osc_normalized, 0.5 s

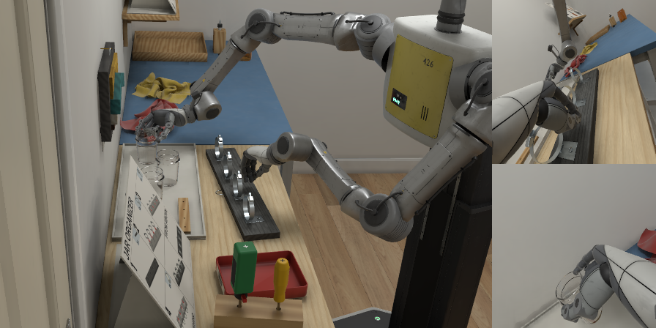R 649 -620 99, 74 55 -38, 60 -80 1, 44, tips 12 9 134, 16 90 135, 7 47 80, -11 44 72. L 417 -304 61, 8 -24 -97, -30 92 -26, 0, tips 19 -55 132, 24 -62 136, 6 -49 132, -11 -55 131. Camera 1207 1177 968, -41 -79 -46, -90 43 6

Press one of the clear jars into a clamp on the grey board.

[0.000, 0.000, 0.000, 0.000, 0.000, 0.000, 0.55, 0.016, 0.215, -0.036, 0.020, -0.193, -0.042, 0.000, 0.002, -0.043, 0.000, -0.001, -0.037, 0.000, 0.000, 0.000, 0.000, 0.000, 0.000, 1.00, 0.000, 0.000, 0.000, 0.000, 0.000, 0.000, 0.000, 0.000, 0.000, 0.000, 0.000, 0.000]
